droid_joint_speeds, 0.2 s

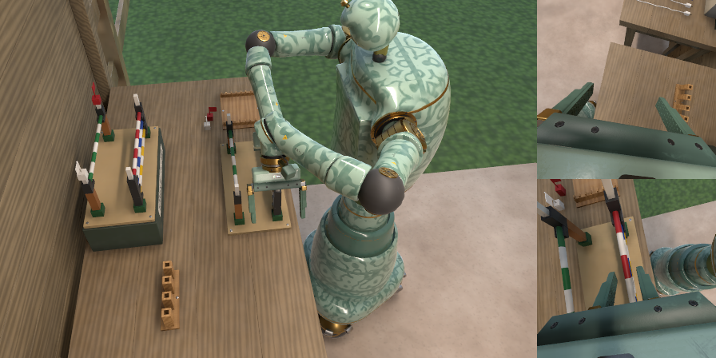R joints 106 -4 -109 96 -121 124 143, 364 -24 138, 0 -50 -87, -100 0 0, 35. L joints 139 56 -121 120 149 -140 17, 397 367 293, 1 50 -87, 100 -1 1, 110. Torso joints 349. Base. Camera 517 1054 1188, -9 -67 -74, -99 14 0

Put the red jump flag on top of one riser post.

[0.35, 0.38, -0.02, 0.39, 0.03, -0.05, -0.43, 0.66, 0.00, -0.02, 0.00, 0.00, 0.00, 0.00, 0.01, 0.00, 0.000, 0.000, 0.000, 0.00]
